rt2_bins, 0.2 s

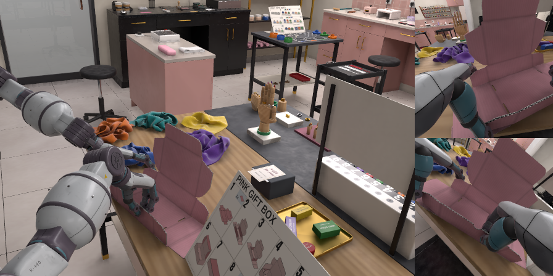R 499 -96 51, -1 -1 -100, 96 29 -1, 0, tips 21 52 151, 28 69 152, 6 69 154. L 526 110 24, 10 -42 -90, -99 -17 -3, 119, tips 17 44 130, 29 -160 130, 6 -160 132. Base. Camera 223 -1067 794, 42 80 -44, 89 -45 3

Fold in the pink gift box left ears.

0 128 128 128 128 128 128 255 129 130 127 128 128 128 128 129 129 128 125 128 128 128 128 0 128 128 129 128 128 128 128 132 132 128 128 128
